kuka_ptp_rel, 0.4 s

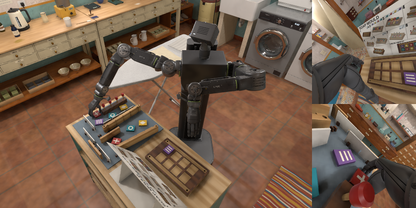R joints 51 116 -103 87 114 -7 3, 202 -720 851, 0 0 -100, 73 -68 0, 46, tips 13 9 105, 20 68 106, 5 67 106, -8 34 55, -18 33 50. L joints 117 6 -100 96 79 -81 93, 488 -91 1093, 0 0 -100, -100 0 0, 81, tips 13 10 103, 18 -89 104, 3 -90 105, -11 -90 102, -24 -88 86. Torso joints 706. Base. Camera 1194 -193 1936, -72 -7 -70, -8 100 -2

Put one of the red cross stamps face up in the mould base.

R: PTP_REL {A1 -0.06, A2 -0.01, A3 0.03, A4 0.00, A5 -0.02, A6 0.01, A7 0.04}
R: GRIP(29.2)
R: SET_thumb({thumb_x 0.1, thumb_y 0.3, thumb_z 0.0})
R: SET_index({index_x 0.0, index_y -4.6, index_z 0.0})
R: SET_middle({middle_x 0.0, middle_y -1.1, middle_z -0.3})
